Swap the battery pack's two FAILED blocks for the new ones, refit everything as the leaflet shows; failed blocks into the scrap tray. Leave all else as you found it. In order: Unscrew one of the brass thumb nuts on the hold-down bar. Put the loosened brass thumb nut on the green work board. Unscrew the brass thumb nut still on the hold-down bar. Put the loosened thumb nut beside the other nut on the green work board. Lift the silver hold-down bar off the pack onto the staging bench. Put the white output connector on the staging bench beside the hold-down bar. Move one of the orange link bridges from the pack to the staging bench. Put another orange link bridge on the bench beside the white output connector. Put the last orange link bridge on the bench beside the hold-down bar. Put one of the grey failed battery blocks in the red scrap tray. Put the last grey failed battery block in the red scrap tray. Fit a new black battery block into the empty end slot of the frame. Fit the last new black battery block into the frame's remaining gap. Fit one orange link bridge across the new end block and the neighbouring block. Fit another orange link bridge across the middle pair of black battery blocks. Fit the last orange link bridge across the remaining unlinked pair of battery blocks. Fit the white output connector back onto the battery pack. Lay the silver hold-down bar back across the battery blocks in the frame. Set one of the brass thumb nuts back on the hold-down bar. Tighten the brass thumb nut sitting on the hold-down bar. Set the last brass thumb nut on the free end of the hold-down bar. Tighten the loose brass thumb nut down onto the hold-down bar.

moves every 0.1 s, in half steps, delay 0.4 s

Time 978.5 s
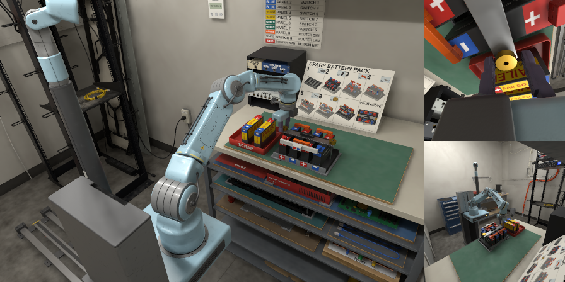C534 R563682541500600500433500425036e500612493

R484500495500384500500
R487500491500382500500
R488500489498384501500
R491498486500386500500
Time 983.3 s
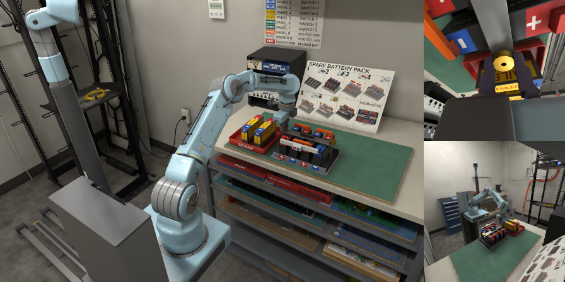C534 R562683540500600500426500433025e499611492

R496498487500618500500
R492498488500616500500
R491498490500618500500e466524527
R489498493499610498500
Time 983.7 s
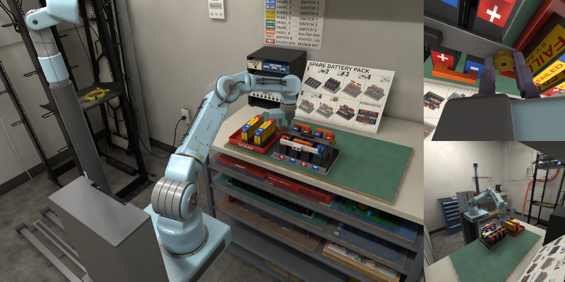C534 R563683537500600500401500515025e495614496

R490498495499590498500
R491498497500562500500
R496498499500530500500
R498498499
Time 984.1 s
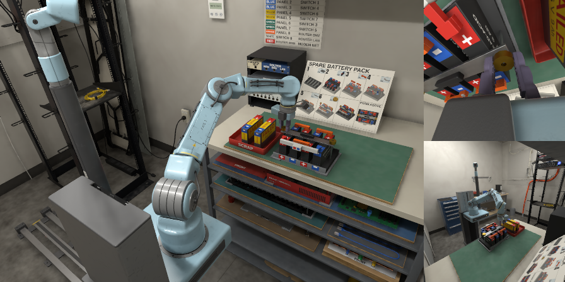C534 R562683535500600500449500586025e489618501

R498498499500500500500
hold
R498498499500500500511
hold
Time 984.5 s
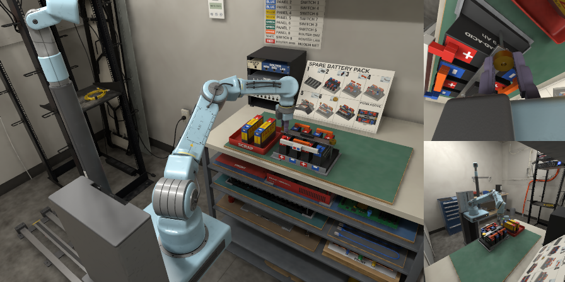C534 R561683535500600500485500599025e486621504

hold
hold
R502502499500488500500
R508502498500464500500
R511500496498436501500
